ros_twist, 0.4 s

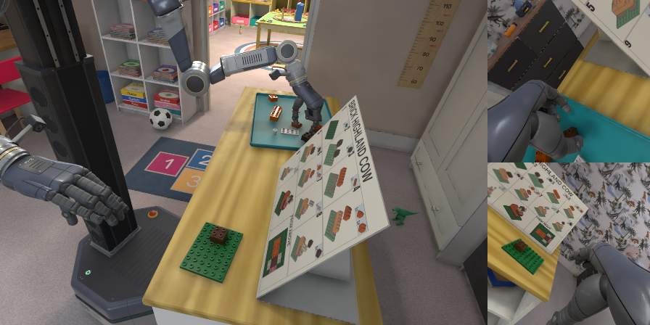R 345 -277 927, 43 8 -90, 85 30 44, 96, tips 15 -12 123, 21 106 124, 4 106 125, -13 107 122, -28 104 102. L 527 367 861, 1 -1 -100, -98 18 -1, 27, tips 15 -18 124, 15 -76 126, 6 -43 74, -10 -40 66, -22 -39 59. Base. Camera 717 -455 1311, -35 71 -61, 88 48 6

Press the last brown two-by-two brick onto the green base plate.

right_twist: {linear: {x: 0.000, y: 0.001, z: 0.000}, angular: {x: 0.00, y: 0.00, z: 0.00}}
right_gripper: {position: 0.096}
right_thumb: {thumb_x: 0.000, thumb_y: 0.000, thumb_z: 0.000}
right_index: {index_x: 0.000, index_y: 0.000, index_z: 0.000}
right_middle: {middle_x: 0.000, middle_y: 0.000, middle_z: 0.000}
right_ring: {ring_x: 0.000, ring_y: 0.000, ring_z: 0.000}
right_little: {little_x: 0.000, little_y: 0.000, little_z: 0.000}
left_twist: {linear: {x: 0.028, y: 0.095, z: -0.041}, angular: {x: 0.01, y: -0.01, z: -0.10}}
left_gripper: {position: 0.027}
left_thumb: {thumb_x: 0.000, thumb_y: 0.000, thumb_z: 0.000}
left_index: {index_x: 0.000, index_y: 0.000, index_z: 0.000}
left_middle: {middle_x: 0.000, middle_y: 0.000, middle_z: 0.000}
left_ring: {ring_x: 0.000, ring_y: 0.000, ring_z: 0.000}
left_little: {little_x: 0.000, little_y: 0.000, little_z: 0.000}
cmd_vel: {linear: {x: 0.000, y: 0.000}, angular: {z: 0.000}}
